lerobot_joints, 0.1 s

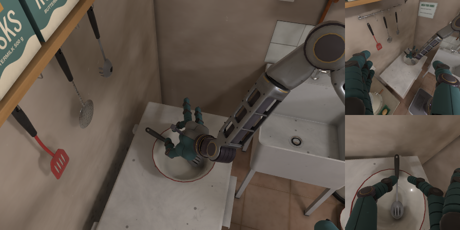R joints 23 42 14 119 45 -52 22, 777 -423 192, 62 -44 -65, -29 -90 33, 32, tips 0 -31 232, 37 161 209, 0 29 235, -37 161 209. L joints -42 -31 -22 117 7 49 45, 485 124 813, 55 -69 -48, -80 -60 -4, 202, tips 0 120 232, 37 -117 234, 0 -117 234, -37 -117 234. Torso joints 225. Camera 582 210 1262, 17 -56 -81, -96 -26 -2
{"right_j1.pos": 23.0, "right_j2.pos": 41.7, "right_j3.pos": 14.3, "right_j4.pos": 119.0, "right_j5.pos": 44.6, "right_j6.pos": -52.5, "right_j7.pos": 22.3, "right_grip.pos": 16, "right_thumb_x.pos": 0.0, "right_thumb_y.pos": -31.1, "right_thumb_z.pos": 231.8, "right_index_x.pos": 36.8, "right_index_y.pos": 161.4, "right_index_z.pos": 209.3, "right_middle_x.pos": 0.0, "right_middle_y.pos": 28.8, "right_middle_z.pos": 234.9, "right_ring_x.pos": -36.8, "right_ring_y.pos": 161.4, "right_ring_z.pos": 209.3, "left_j1.pos": -42.1, "left_j2.pos": -31.4, "left_j3.pos": -22.2, "left_j4.pos": 116.7, "left_j5.pos": 7.1, "left_j6.pos": 49.0, "left_j7.pos": 44.5, "left_grip.pos": 100, "left_thumb_x.pos": 0.0, "left_thumb_y.pos": 119.6, "left_thumb_z.pos": 231.8, "left_index_x.pos": 36.8, "left_index_y.pos": -116.9, "left_index_z.pos": 234.5, "left_middle_x.pos": 0.0, "left_middle_y.pos": -116.9, "left_middle_z.pos": 234.5, "left_ring_x.pos": -36.8, "left_ring_y.pos": -116.9, "left_ring_z.pos": 234.5, "t1.pos": 224.9}

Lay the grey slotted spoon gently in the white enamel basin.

{"right_j1.pos": 28.6, "right_j2.pos": 32.6, "right_j3.pos": 17.8, "right_j4.pos": 122.4, "right_j5.pos": 45.7, "right_j6.pos": -39.7, "right_j7.pos": 21.0, "right_grip.pos": 29, "right_thumb_x.pos": 0.0, "right_thumb_y.pos": -46.9, "right_thumb_z.pos": 231.8, "right_index_x.pos": 36.9, "right_index_y.pos": 163.7, "right_index_z.pos": 207.1, "right_middle_x.pos": 0.0, "right_middle_y.pos": 44.1, "right_middle_z.pos": 234.9, "right_ring_x.pos": -36.9, "right_ring_y.pos": 163.8, "right_ring_z.pos": 207.0, "left_j1.pos": -41.9, "left_j2.pos": -31.4, "left_j3.pos": -21.9, "left_j4.pos": 116.7, "left_j5.pos": 7.0, "left_j6.pos": 48.8, "left_j7.pos": 44.7, "left_grip.pos": 100, "left_thumb_x.pos": 0.0, "left_thumb_y.pos": 119.6, "left_thumb_z.pos": 231.8, "left_index_x.pos": 36.8, "left_index_y.pos": -116.9, "left_index_z.pos": 234.5, "left_middle_x.pos": 0.0, "left_middle_y.pos": -116.9, "left_middle_z.pos": 234.5, "left_ring_x.pos": -36.8, "left_ring_y.pos": -116.9, "left_ring_z.pos": 234.5, "t1.pos": 224.5}
